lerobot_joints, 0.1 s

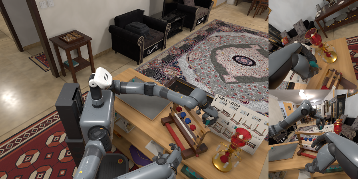R joints 106 122 -94 121 163 -58 -9, 430 -251 379, -24 72 -66, 88 45 17, 55, tips 17 11 124, 27 82 124, 6 83 124, -13 40 66. L joints 89 18 -47 63 50 -86 44, 715 -55 364, 0 0 -100, -98 17 0, 12, tips 17 -31 123, 25 -60 125, 6 -60 124, -14 -43 56. Torso joints 574. Base. Camera 243 -727 1223, 2 75 -66, 100 -1 2
{"right_j1.pos": 106.1, "right_j2.pos": 122.3, "right_j3.pos": -94.3, "right_j4.pos": 120.7, "right_j5.pos": 163.4, "right_j6.pos": -57.5, "right_j7.pos": -9.2, "right_grip.pos": 57, "right_thumb_x.pos": 16.6, "right_thumb_y.pos": 10.8, "right_thumb_z.pos": 123.6, "right_index_x.pos": 26.8, "right_index_y.pos": 82.5, "right_index_z.pos": 124.4, "right_middle_x.pos": 5.6, "right_middle_y.pos": 82.5, "right_middle_z.pos": 124.2, "right_ring_x.pos": -13.1, "right_ring_y.pos": 39.9, "right_ring_z.pos": 66.5, "left_j1.pos": 88.8, "left_j2.pos": 18.5, "left_j3.pos": -47.5, "left_j4.pos": 62.5, "left_j5.pos": 50.0, "left_j6.pos": -85.5, "left_j7.pos": 43.9, "left_grip.pos": 12, "left_thumb_x.pos": 17.4, "left_thumb_y.pos": -31.4, "left_thumb_z.pos": 123.1, "left_index_x.pos": 24.6, "left_index_y.pos": -59.7, "left_index_z.pos": 124.7, "left_middle_x.pos": 5.6, "left_middle_y.pos": -59.5, "left_middle_z.pos": 123.7, "left_ring_x.pos": -13.5, "left_ring_y.pos": -42.5, "left_ring_z.pos": 56.5, "t1.pos": 573.5, "forward.pos": 0.0, "left.pos": 0.0, "turn_left.pos": 0.0}

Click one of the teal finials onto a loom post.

{"right_j1.pos": 106.1, "right_j2.pos": 122.3, "right_j3.pos": -94.3, "right_j4.pos": 120.7, "right_j5.pos": 163.4, "right_j6.pos": -57.6, "right_j7.pos": -9.2, "right_grip.pos": 57, "right_thumb_x.pos": 16.4, "right_thumb_y.pos": 11.2, "right_thumb_z.pos": 123.5, "right_index_x.pos": 26.7, "right_index_y.pos": 82.6, "right_index_z.pos": 124.4, "right_middle_x.pos": 5.6, "right_middle_y.pos": 82.6, "right_middle_z.pos": 124.2, "right_ring_x.pos": -13.1, "right_ring_y.pos": 39.9, "right_ring_z.pos": 66.6, "left_j1.pos": 88.5, "left_j2.pos": 18.2, "left_j3.pos": -47.6, "left_j4.pos": 62.2, "left_j5.pos": 49.8, "left_j6.pos": -85.2, "left_j7.pos": 43.9, "left_grip.pos": 1, "left_thumb_x.pos": 19.5, "left_thumb_y.pos": -53.4, "left_thumb_z.pos": 115.1, "left_index_x.pos": 23.7, "left_index_y.pos": -47.0, "left_index_z.pos": 119.9, "left_middle_x.pos": 5.6, "left_middle_y.pos": -48.6, "left_middle_z.pos": 118.7, "left_ring_x.pos": -13.4, "left_ring_y.pos": -42.3, "left_ring_z.pos": 56.2, "t1.pos": 573.5, "forward.pos": 0.0, "left.pos": 0.0, "turn_left.pos": 0.0}
